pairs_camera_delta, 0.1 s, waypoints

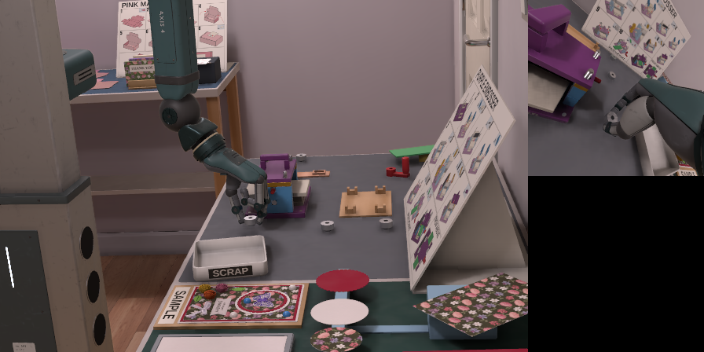R -23 77 1641, 12 95 28, 89 3 -46, 11, tips 15 27 124, 15 62 125, 7 44 66. Base. Camera 591, -8 -95 -30

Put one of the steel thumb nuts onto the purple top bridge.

position x=-6 y=-76 z=-24 rotation rx=+0.1 ry=-0.1 rz=-0.1 grip=-11 thumb thumb_x=+0 thumb_y=+8 thumb_z=-2 index index_x=+1 index_y=-8 index_z=-2 middle middle_x=+0 middle_y=+1 middle_z=-4 | base forward=+0 left=+0 turn_left=+0.0
